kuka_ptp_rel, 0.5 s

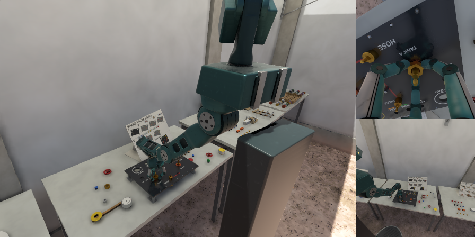R joints -5 35 45 -26 -110 -42, 506 -6 81, 1 0 -100, 70 71 1, 29, tips 0 -23 152, 19 11 152, -20 11 152. Torso joints 837. Base. Camera -294 442 899, 73 -55 -42, -59 -81 4

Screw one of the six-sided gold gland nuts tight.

PTP_REL {A1 -2.12, A2 -5.06, A3 9.55, A4 -8.52, A5 3.87, A6 -17.51}
GRIP(33.9)
SET_thumb({thumb_x 0.0, thumb_y -13.4, thumb_z 4.2})
SET_index({index_x 15.0, index_y 9.0, index_z 6.9})
SET_middle({middle_x -15.6, middle_y 8.8, middle_z 5.9})
